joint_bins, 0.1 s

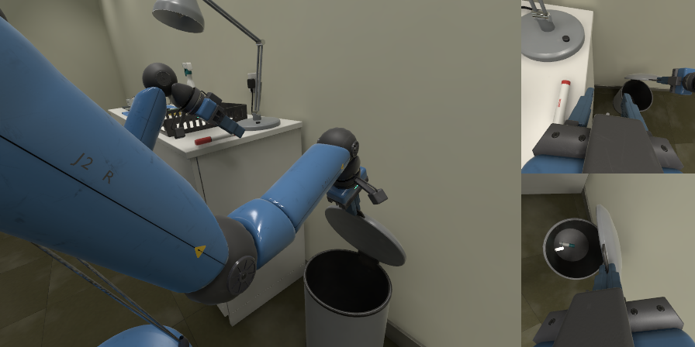R joints -13 25 79 1 -76 -79, 677 -79 588, 47 12 -88, 88 0 47, 5. L joints 2 5 141 7 -98 -5, 523 205 789, 74 -9 -67, -13 -99 0, 52. Torso joints 388. Camera 189 -398 933, 52 77 -38, 80 -59 -10

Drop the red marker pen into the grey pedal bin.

128 128 128 128 128 128 1 139 129 132 133 120 126 141 128
